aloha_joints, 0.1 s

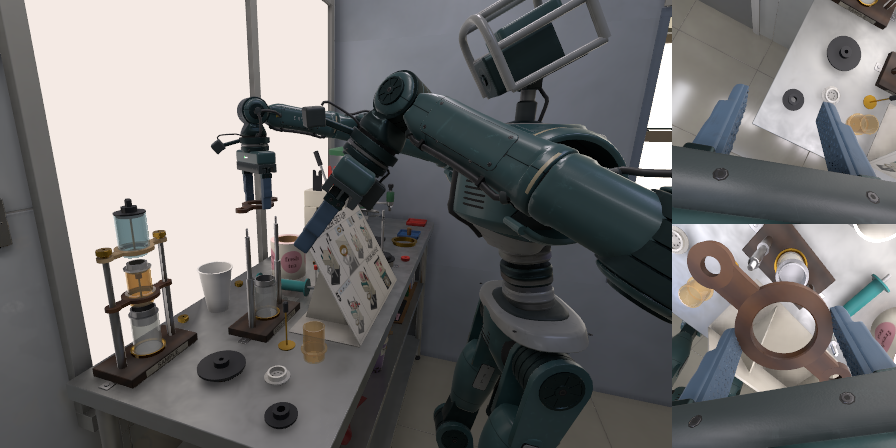R joints 105 -4 -99 28 -74 98 -13, 608 -46 333, 0 -1 -100, 71 -71 0, 74. L joints 77 82 -50 130 -100 88 46, 420 332 366, 58 0 -81, 0 -100 0, 58. Torso joints 493. Base. Camera 340 812 508, 9 -96 -26, -100 -9 0
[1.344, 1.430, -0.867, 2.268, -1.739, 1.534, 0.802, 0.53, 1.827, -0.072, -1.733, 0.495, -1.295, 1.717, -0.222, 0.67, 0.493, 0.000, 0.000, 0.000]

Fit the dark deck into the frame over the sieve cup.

[1.345, 1.429, -0.867, 2.268, -1.740, 1.536, 0.803, 0.53, 1.825, -0.048, -1.733, 0.530, -1.295, 1.709, -0.211, 0.58, 0.493, 0.000, 0.000, 0.000]
